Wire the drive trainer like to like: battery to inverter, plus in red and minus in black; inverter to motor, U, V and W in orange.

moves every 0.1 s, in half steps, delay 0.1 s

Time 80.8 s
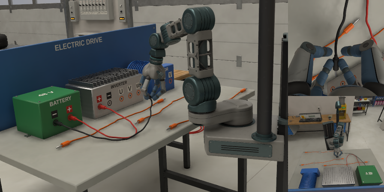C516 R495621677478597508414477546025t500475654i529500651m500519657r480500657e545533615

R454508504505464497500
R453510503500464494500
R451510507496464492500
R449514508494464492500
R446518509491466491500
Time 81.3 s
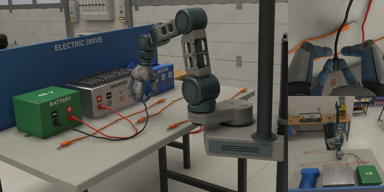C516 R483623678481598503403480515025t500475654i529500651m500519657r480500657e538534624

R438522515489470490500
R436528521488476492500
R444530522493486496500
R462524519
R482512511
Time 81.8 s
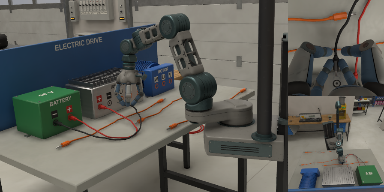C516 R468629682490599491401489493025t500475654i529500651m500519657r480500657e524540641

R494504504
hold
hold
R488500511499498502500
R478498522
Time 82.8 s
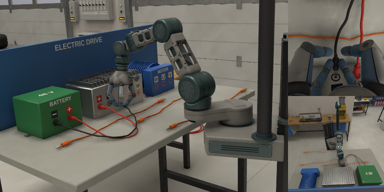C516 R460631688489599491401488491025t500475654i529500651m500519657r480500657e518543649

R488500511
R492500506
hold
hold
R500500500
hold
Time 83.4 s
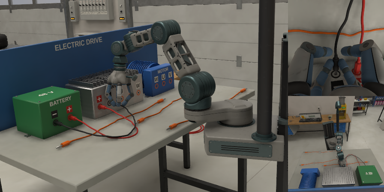C516 R458631690489599491401488491025t500475654i529500651m500519657r480500657e516546651

R500500500503500505500
R498502499510502514500
R497502501518504521500
R497502501522506524500
R494502504523506527500
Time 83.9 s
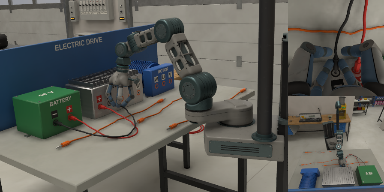C516 R457632690479598499403478492025t500475654i529500651m500519657r480500657e519543646

R492502506523504527500
R488498511520504523500
R484496516517502518500
R478496520513502513500
R476498522
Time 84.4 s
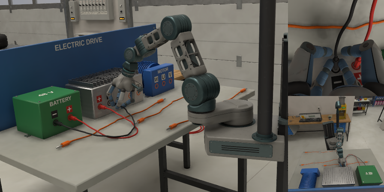C516 R456632691461591514408462490025t500475654i529500651m500519657r480500657e526540637

R477498520
R479500518
R482498515
hold
hold
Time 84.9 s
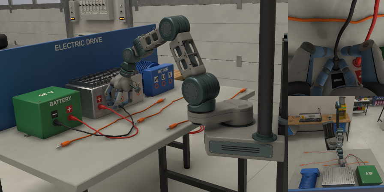C516 R453632693461591515408462491025t500475654i529500651m500519657r480500657e524541639

R494498504
R504498495
R506500496
R506498496
hold
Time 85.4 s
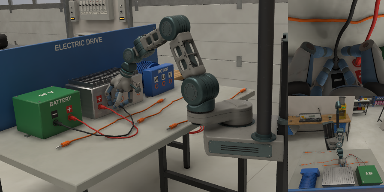C516 R454632693460590516408461490025t500475654i529500651m500519657r480500657e525540638

hold
Ri502500500m500472483r528500483
Ri501500500m500500499r500500499
R503496497t500502500i497500500m500500499r500500499
R503494499i494500500m500499500r501500500
R504484495i492500499
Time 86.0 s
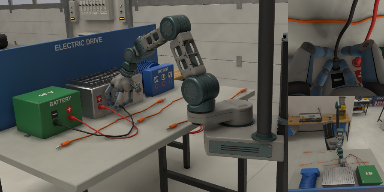C516 R454632693460590516408461490028t500476654i529500651m500522658r477500658e525540638

R507468485i491500499m500497499r503500499
R504450463501498498500i494500499m500497499r504500499
R496440437500492494500t500498501i499500502m500505500r496500500
R483442418501484490500t500496502i506500505m500510500r491500500
R477452412504472489500t500495503i508500506
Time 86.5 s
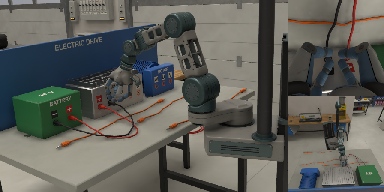C516 R454621683462591515408464487028t500476654i521500651m500523657r477500657e529537631

R470464412504464489500t500495502i507500504
R467474415504462493500i505500503
R467482422506462496500r499500500
R468486424509460497500i502500501
R469490429509460499500
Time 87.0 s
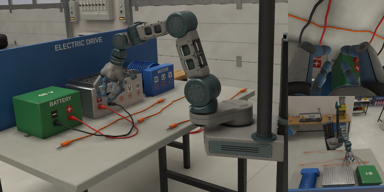C516 R447613661465593508415472457041t500470657i529500657m500530657r470500657e531536622

R468490430509462499500i501500500e493506477
R469492435509462499500e491506478
R470496433509462499500
R470498437508462501500
R470498437510460501500
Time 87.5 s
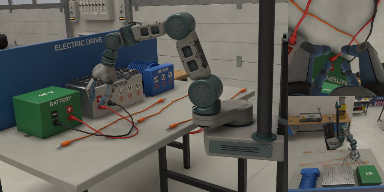C516 R439611643464593504435478428041t500470657i530500657m500530657r470500657e529537616

R470498437510460501500
R470500439510462501500
R469502441510462501500
R470502439510462501500
R470502439512462502500
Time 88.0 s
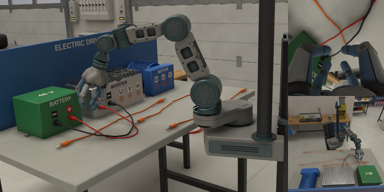C516 R431612627463593499464485408041t500470657i530500657m500530657r470500657e525538613

R471504442512462502500
R471506442512462502500
R470506444511462504500
R470508444513464504500
R472512446512466502500
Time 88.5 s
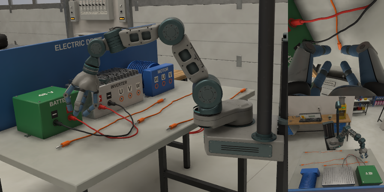C516 R424613612462592497498495400041t500470657i530500657m500530657r470500657e520540609

R475514454510470501500
R481516468508478503500
R489512482506486502500
R497506491
hold
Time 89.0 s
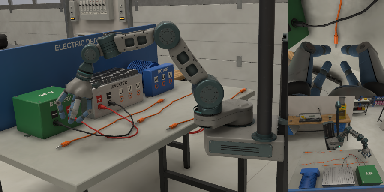C516 R419616603462592496518503402041t500470657i530500657m500530657r470500657e515543606

hold
hold
R492506506499502496500
R482514509499502489500
R477524511501504479500
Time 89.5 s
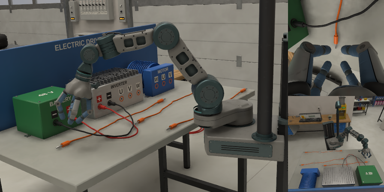C516 R418617603464593496518503402041t500470657i530500657m500530657r470500657e514544606

R476526509501504473500
R478530508500504468500
R478538509501506466500
R478552509503506467500
R481564506501504471500
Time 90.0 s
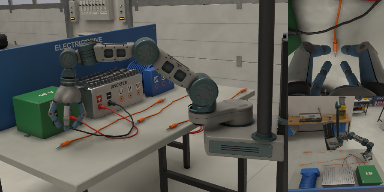C516 R413625606489599499514500401041t500470657i530500657m500530657r470500657e495558610

R487566506501502484500
R494560506500502494500
R499544497e499506504
R499532502
R503518511
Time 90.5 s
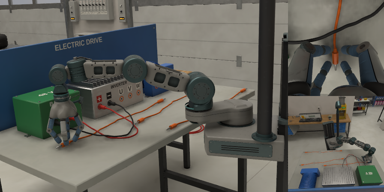C516 R411640606500600499512499401041t500470657i530500657m500530657r470500657e483575614

R510506514
R512502515
R510500514t500499501
hold
R503500503
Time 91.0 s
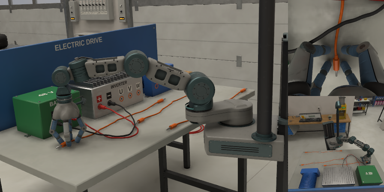C516 R413642609500600499512499401042t500470657i530500657m500530657r470500657e485570615

hold
hold
Rt500506500i495500500m500495500r506500500
R501502503t500513500i489500500m500489500r512500500
Rt500513500i489500500m500489500r512500500
R500502500t500506500i490500500m500490500r505500500
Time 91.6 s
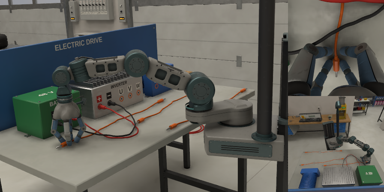C516 R413642610500600500512500401027t500479658i524500657m500524658r477500658e485569615

Rt500503499i495500500m500502499r499500499
Rt500504498i497500498m500494497r507500497
Rt500512494i487500492m500482491r519500491
Rt500520489i475500483m500468482r532500482
Rt500527481i463500470m500455467r544500467
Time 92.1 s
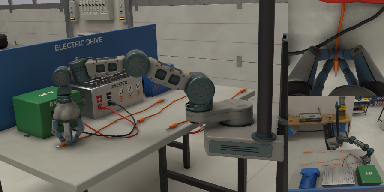C516 R413642610500600499512499401017t500486656i515500655m500522657r480500657e485570615

Rt500528480i461500468m500453464r546500464
Rt500527481m500454465
Ri463500469
Rm500455465r544500465
hold
Rt500526482i463500470
Rt500495497i502500497
Rt500488496i509500499
Rt500488496i509500499
Rt500484502i509500499r544500466
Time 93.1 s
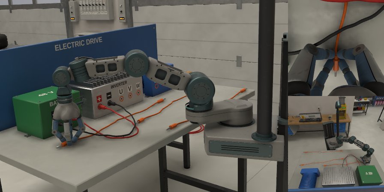C516 R413642610500600499512499401021t500481651i518500653m500521657r481500657e485569615

Rt500493504i509500499
Rt500498504i510500501
hold
hold
hold
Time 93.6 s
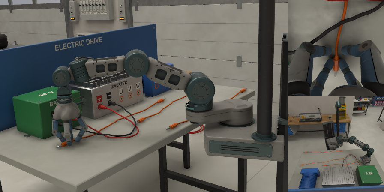C516 R413642610500600499512499401029t500473655i531500654m500521657r481500657e485569615

hold
R515492488
R529482470
R549468449
R564460441
R579454440501500504500
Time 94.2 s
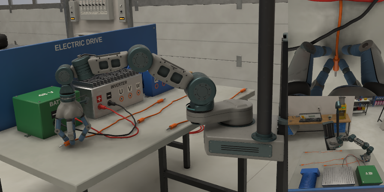C516 R419639604500600499512499401029t500473655i532500654m500521657r481500657e490563611

R586454444499500510500
R596454452495504515500
R601456464492510518500
R606460480491516520500
R608464494489522522500
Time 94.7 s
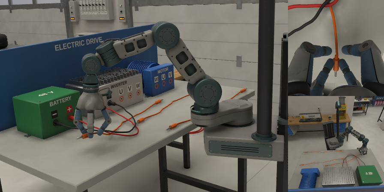C516 R441627591488599496509497400029t500473655i532500654m500521657r481500657e517541604

R604470509487528519500e645464496
R600474523487532515500
R593478531489534507500
R583482540489536501500
R576486551491536495500
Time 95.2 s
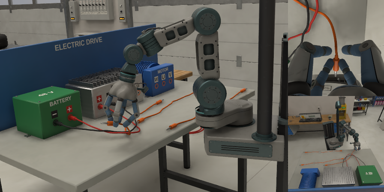C516 R466619594470595491485486402029t500473655i532500654m500521657r481500657e553532603

R568490554492538493500
R563494559492538493500
R557496563494538494500
R553498570494538494500
R549498573494538494500e517514461
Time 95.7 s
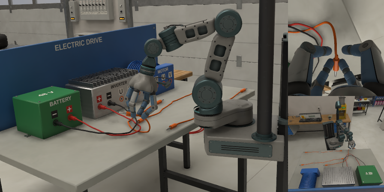C516 R483617608470595493454479414029t500473655i532500654m500521657r481500657e571536601

R544500576495540496500e497508451
R540502577497538497500e482502452
R536506582497538497500e466494463
R532506587497540497500e456488479
R528508592497540497500e449482500
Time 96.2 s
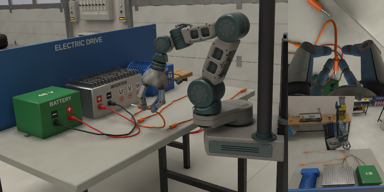C516 R494617628471596499427477436029t500473655i532500654m500521657r481500657e570538589

R523510596497538495500e450480523
R516512602497538491500e446482549
R508514608496536486500
R497518611493534483500
R489518610491530482500
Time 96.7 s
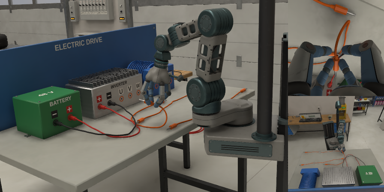C516 R500620653477597504408480465029t500473655i532500654m500521657r481500657e556533598

R480520609489524482500
R470520608491518484500
R459522604493514489500
R452524600496508494500
R445524589497504497500
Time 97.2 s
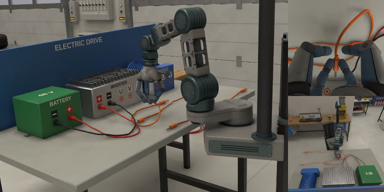C516 R493626681493600498401493486029t500473655i532500654m500521657r481500657e537534628

R442522580e450532580
R449516559
R463510536
R480504516
hold
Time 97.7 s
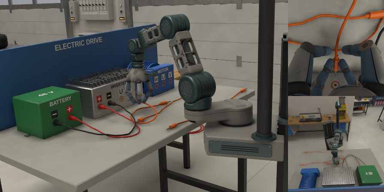C516 R481631699495600496401495488029t500473655i532500654m500521657r481500657e525540648

R498498499
R500498500501500503500
hold
hold
hold
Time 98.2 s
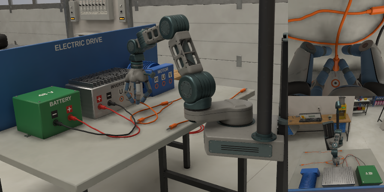C516 R480631700494600497401493488029t500473655i532500654m500521657r481500657e525541648

R487500508
R475500517502500501500
R474500521
R480500516
R485500514
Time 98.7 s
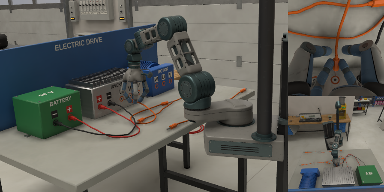C516 R476631702494600498401493488029t500473655i532500654m500521657r481500657e523542651

R485500512
R485500512
R488500511
hold
R497500503
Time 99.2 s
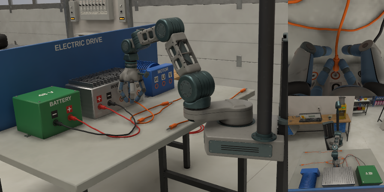C516 R472631706493600498401493488029t500473655i532500654m500521657r481500657e520544654

hold
hold
hold
R500500500508500509500
R500502500515502520500
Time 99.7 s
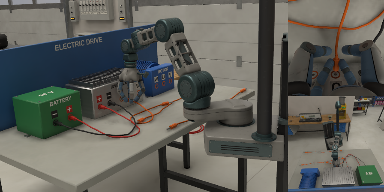C516 R472631706493600498401493488029t500473655i532500654m500521657r481500657e520544655

R498502499519502525500
R495502503519502525500
R494502506521502526500
R491500509522502524500
R487498513518502521500
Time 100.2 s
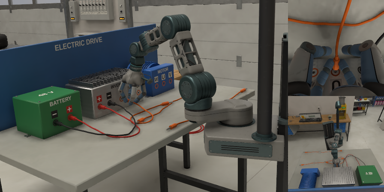C516 R471632706474596512404476487029t500473655i532500654m500521657r482500657e527540646

R482498517514502515500
R473496523
R468496527
R464496532
R477500520501498503500
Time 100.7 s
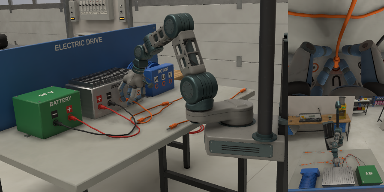C516 R469632709465592521406468486029t500473655i532500654m500521657r482500657e528539644

R485500512
hold
hold
R495502503
R504502495
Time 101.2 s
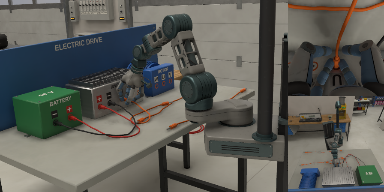C516 R467632710465591520407467485029t500473655i532500654m500521657r482500657e527540646

R504500493
hold
hold
Rm500463476r535500477
Rm500486494r513500494
Rt500499500i501500500m500501500r499500500
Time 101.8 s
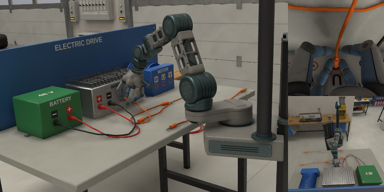C516 R467632710464591521407467485030t500473655i532500654m500522658r482500657e528539644

R501498496t500501500i498500500
R501492496i495500500
R508476494i492500500
R520458492500502500500
R541438491497508497500m500501499r500500499
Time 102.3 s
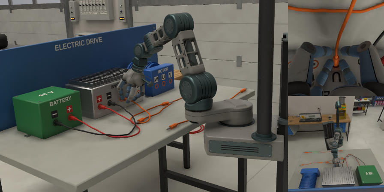C516 R469629709464591521407467485031t500474655i527500654m500523658r479500658e529539643

R558430496494516494500t500498501i501500502m500507500r490500500
R565438503489526494500t500497502i504500503
R561454508489534496500t500497501i505500502
R554466509487538500500t500498501
R549474510489540503500t500498501i502500501
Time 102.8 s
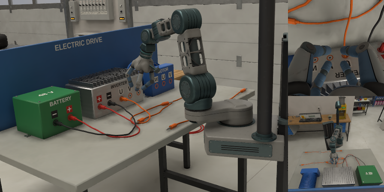C516 R483614708471593521405469507040t500471657i529500657m500530658r471500657e536534635

R547480511491540503500i501500501
R544484513490540505500
R542488512489538507500
R540490513491538508500
R539490511492538506500
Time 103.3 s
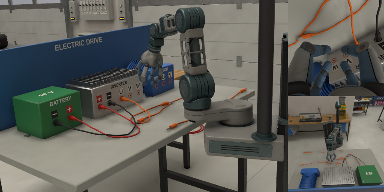C516 R495610712474594522415467542042t500469658i530500658m500530658r470500657e539533633

R539490511492538506500
R538494513491538508500
R536496512491538508500
R534494511491540508500
R534496511494540506500
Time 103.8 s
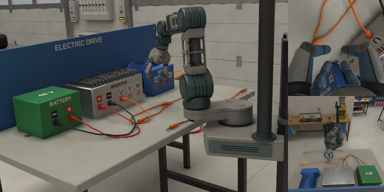C516 R504608715476594524437467570042t500469658i530500658m500530658r470500657e541533632

R536498512493538508500
R536498512493538508500
R534500511491538508500
R532502511491538509500
R532502513492538510500
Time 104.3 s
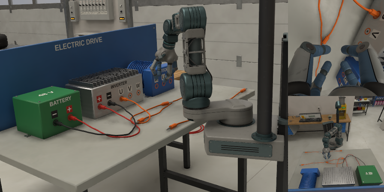C516 R513607718478594525468469589042t500469658i530500658m500530658r470500657e542533632

R534502513492536510500
R532506513492536512500
R530510512492534512500
R522512509493526508500
R515512505496518505500
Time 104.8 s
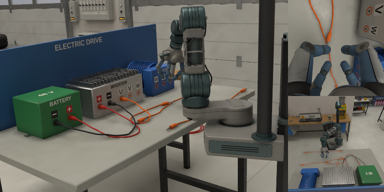C516 R521609721477594525501474597042t500469658i530500658m500530658r470500657e543533635

R508510503
R504504501499502502500
hold
hold
hold
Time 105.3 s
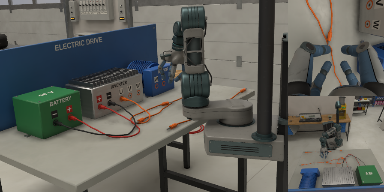C516 R523610721476594525507476597042t500469658i530500658m500530658r470500657e543533636

R482508492497502497500
R465516486493504496500
R448528480487508489500
R443536481480512485500
R442544483475516481500
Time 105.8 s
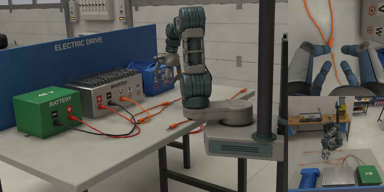C516 R515615718482596519510482598042t500469658i530500658m500530658r470500657e542533637

R446552484475516481500e461524554
R451566484477514482500
R457576484480512483500
R468574489489508488500
R481566494
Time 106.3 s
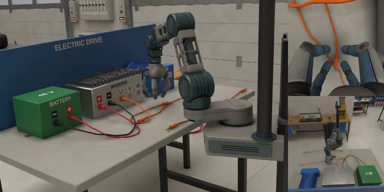C516 R503631714500600500521500598042t500469658i530500658m500530658r470500657e532539651

R492550493
R498536499
R510522508499500502500
R521512513
R528504518
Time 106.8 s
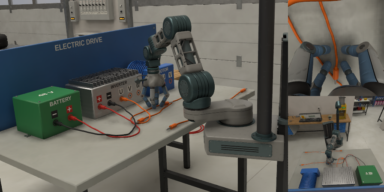C516 R503641713500600500522500598042t500469658i530500658m500530658r470500657e528542655

R530502518
R527502515
R523502514
R514500509m500501500
hold
